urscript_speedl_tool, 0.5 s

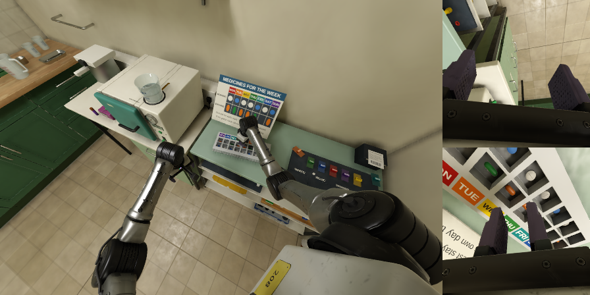R 136 757 478, 0 100 0, -71 0 -70, 27. L -180 638 245, 0 100 0, -74 0 -67, 94. Base. Camera 1715, 0 87 50, 100 0 0

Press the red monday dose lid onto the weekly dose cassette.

speedl(in_tool([0.196, -0.115, -0.001, 0.01, 0.00, 1.41]), a=5) # right
rq_move(182) # right
speedl(in_tool([0.000, 0.000, 0.000, 0.00, 0.00, 0.00]), a=5) # left
rq_move(0) # left
set_base([0.000, 0.000, 0.000])
